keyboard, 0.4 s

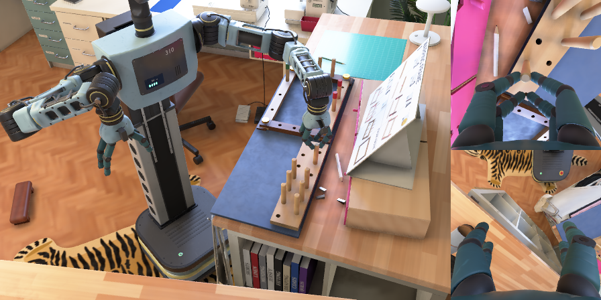R -349 832 882, 0 100 0, 79 0 62, 112, tips 19 -66 131, 19 66 131, -19 66 131, -19 -66 131. L 206 1017 1090, 0 100 0, -99 0 -13, 11, tips 19 13 131, 19 -14 131, -19 -9 130, -19 9 129. Base. Camera 2049, -6 69 73, 100 9 0

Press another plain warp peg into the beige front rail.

L> a11 r22 w53 x11 thumb 0 -14 -9 index 0 20 -17 middle 0 20 -14 ring 0 -19 -14
